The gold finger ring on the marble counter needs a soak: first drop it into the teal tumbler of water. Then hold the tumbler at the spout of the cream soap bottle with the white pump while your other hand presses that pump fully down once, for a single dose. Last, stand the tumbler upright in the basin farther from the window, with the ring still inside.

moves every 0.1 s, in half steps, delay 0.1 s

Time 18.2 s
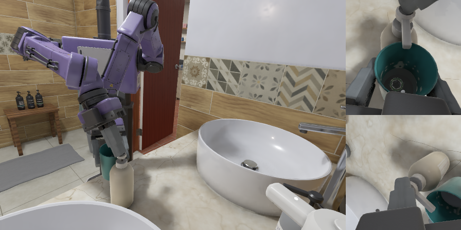C520 R475564345547585476415551513000e384506409 L466580358536561430412498452070e474473424

hold
hold
hold
hold
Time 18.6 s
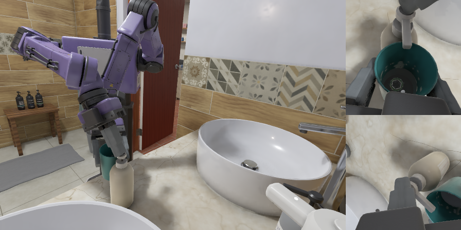C520 R475564345547585476415551513000e384506409 L466580358536561430412498452070e474473424

hold
hold
R500516500
R500500500
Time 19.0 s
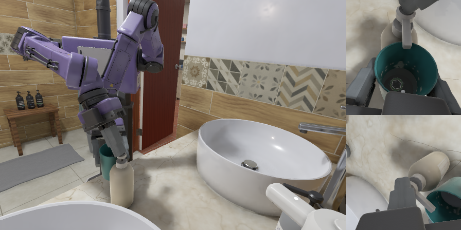C520 R475564345547585476415551513000e384506409 L466580358536561430412498452070e474473424

R500476500
R497458502 L503502501
R482440510 L512500521
R460430520e446428498 L527498540
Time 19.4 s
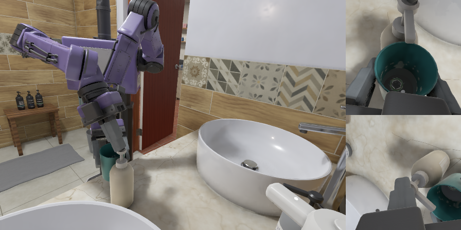C520 R475560345546586477414550514000e384504409 L466581358536561430412498452070e474473424

R429430534 L559490554497504499500
R402440548 L588480561497508499500
R386452556 L610468556496510498500
R384454557 L621458546496512498500
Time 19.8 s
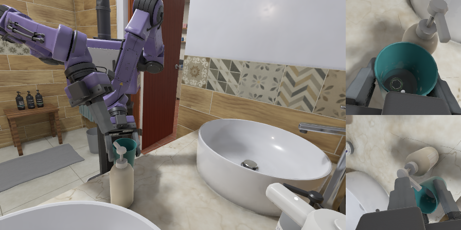C520 R464550350546586476414550513000e372493408 L475579365535561428411497455070e478469427

R392454554 L621448536496514498500
R404454548 L620436530496516498500
R423462540 L616428525496516498500
R439472532 L614422519496516498500
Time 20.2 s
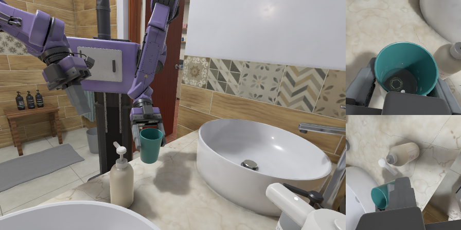C520 R448543357546585476414550513000e352482411 L494570371529559425408498462070e491461437

R462484519 L613420513493516497500
R480492509 L614420507493516497500
L612424504493518497500
L612430501493516497500e557488602
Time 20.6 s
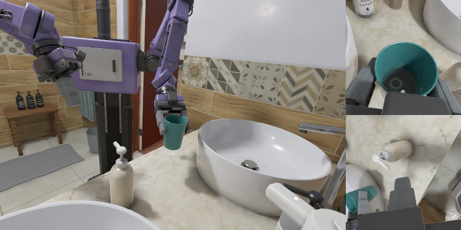C520 R441540360546586476414550513000e344480413 L511558373523556420404498471070e506454454

L616442501495516496500e518486565
L624454501495516496500e494488531
L631474500497516495500e510502515
L634494501498516497500e544524511
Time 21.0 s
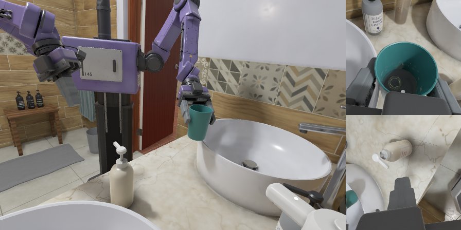C520 R441540361546586476414549513000e344479413 L529549373516553417402498480070e512452467

L636520504496516498500e565542499
L634542508496514498500e566550479
L625562509496514498500e553556447
L613576510498512497500e542562423
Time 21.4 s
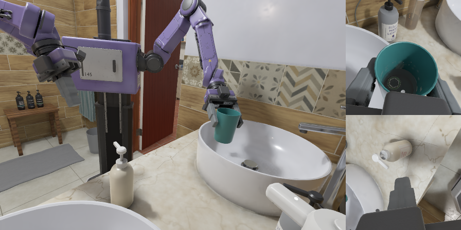C520 R442540361546586476414549513000e344480413 L550552374510551415401499488069e520457468

L599592510498510497500e545574424
L590602511
L576612512
L561614512
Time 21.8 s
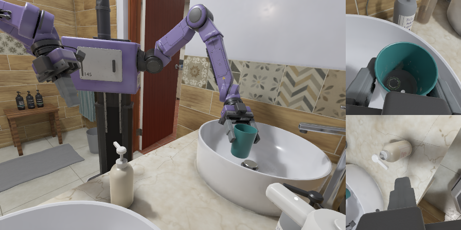C520 R441540360546586476414549513000e344479413 L566566375506550414400500493069e528468458

L540604509
L522588504
L508564502e532556500
L503546501
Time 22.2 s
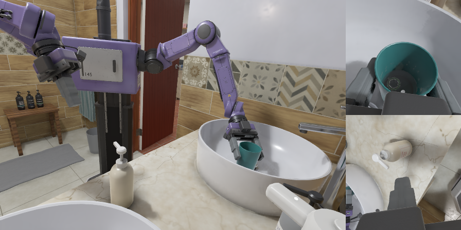C520 R442540360546586476414549513000e344480413 L573582377506550413400500494069e537482455

L501528502
hold
hold
hold
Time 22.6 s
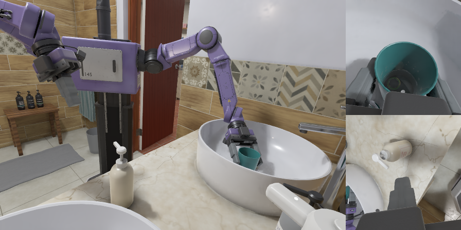C520 R441540361546586476414549513000e344480413 L573586377506549413400500493069e539487455

hold
hold
hold
R500500500
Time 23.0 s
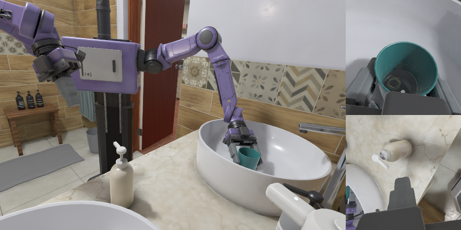C520 R441540360546586476414549513000e344480413 L573586377506549413400500493069e540487455

hold
R500500500500500500540 L497504499501500502525
R500500500500500500540
R500500500500500500540
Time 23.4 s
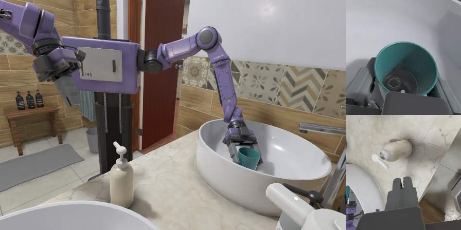C520 R441540361546586476414549513018e344480413 L573586377506550413400500493087e540487455

R500500500500500500540
R500500500500500500540
R500500500500500500521
R500500500
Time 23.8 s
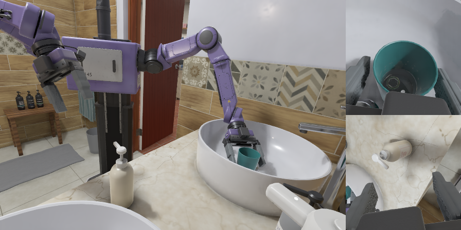C520 R441540360546586476414549513094e343480413 L573587377506550414400500493094e540487455

hold
L499490503
L499466506
L499438513502500499500
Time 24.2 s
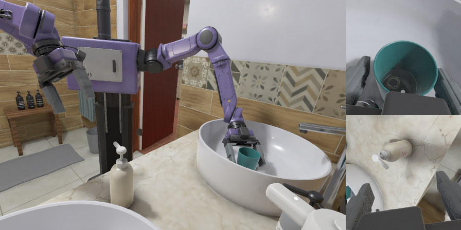C520 R441540360546586477414549513094e344480413 L573586377506550414400499493094e539487455

L499410520
L497394528509500499500
L498386536517500500500
L497390538524500500500
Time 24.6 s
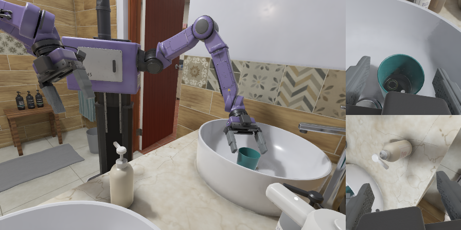C520 R441540360546586477414549513094e344480413 L573573380506552415400500493094e534477456

L499400537526500502500
L498414533526500502500e418434493
L499432527521500503500
L499450520516500502500
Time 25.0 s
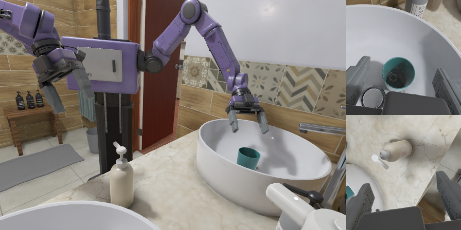C520 R441540360546586477414549513094e344480413 L572558386505563422400500493094e520463455

L501470512510500500500
hold
hold
hold
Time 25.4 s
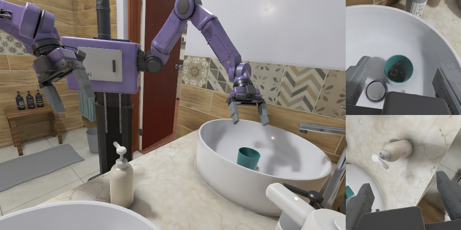C520 R441540360546586477414549513094e344480413 L572553388505567426400500493094e514459454

hold
hold
hold
L497498502
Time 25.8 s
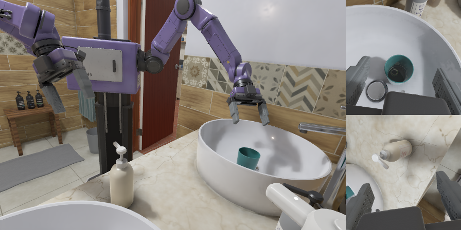C520 R441540360546586476414549513094e344480413 L572553388505567426400500493094e514459454

L496496505
hold
hold
hold
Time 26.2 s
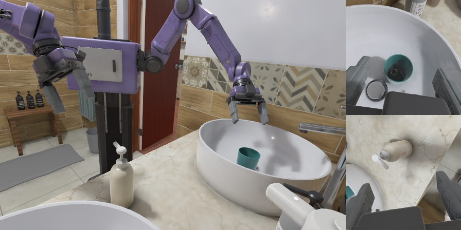C520 R441540360546586476414549513094e344480413 L572552388505567426400500493094e513458454

hold
hold
hold
hold
